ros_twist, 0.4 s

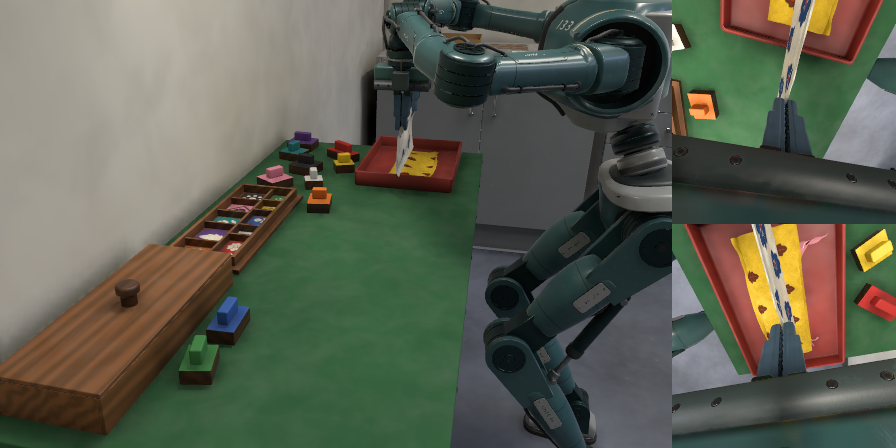R 427 -32 160, 0 1 -100, 100 0 0, 2. L 427 150 161, -1 0 -100, -100 1 1, 2. Base. Camera 263 1433 490, 21 -89 -40, -97 -23 0

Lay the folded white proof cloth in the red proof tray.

right_twist: {linear: {x: 0.052, y: -0.065, z: 0.000}, angular: {x: -0.02, y: 0.00, z: -0.04}}
right_gripper: {position: 0.000}
left_twist: {linear: {x: 0.055, y: -0.064, z: -0.003}, angular: {x: 0.00, y: 0.00, z: 0.00}}
left_gripper: {position: 0.000}
cmd_vel: {linear: {x: 0.000, y: 0.000}, angular: {z: 0.000}}
